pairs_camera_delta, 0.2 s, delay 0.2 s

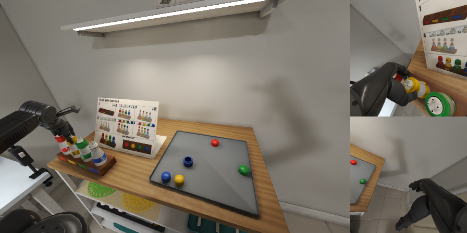R 381 10 134, 7 87 49, 63 -42 65, 96, tips 15 -12 123, 21 106 124, 4 106 125, -13 107 122, -28 104 102. L -522 112 631, 6 88 48, 55 37 -75, 37, tips 19 -20 124, 23 -72 125, 6 -71 125, -10 -43 56, -22 -42 51. Base. Camera 510, -7 -87 -49

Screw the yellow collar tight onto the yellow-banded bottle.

R: position x=+0 y=+0 z=+0 rotation rx=+0.1 ry=+0.0 rz=+0.0 thumb thumb_x=+0 thumb_y=+0 thumb_z=+0 | L: position x=+9 y=-14 z=+21 rotation rx=-13.0 ry=-3.7 rz=+4.1 grip=-15 thumb thumb_x=+2 thumb_y=-33 thumb_z=-10 index index_x=-2 index_y=+18 index_z=-5 middle middle_x=+0 middle_y=+15 middle_z=-5 ring ring_x=+0 ring_y=+0 ring_z=+0 little little_x=+1 little_y=+0 little_z=+0 | base forward=+0 left=+0 turn_left=+0.0
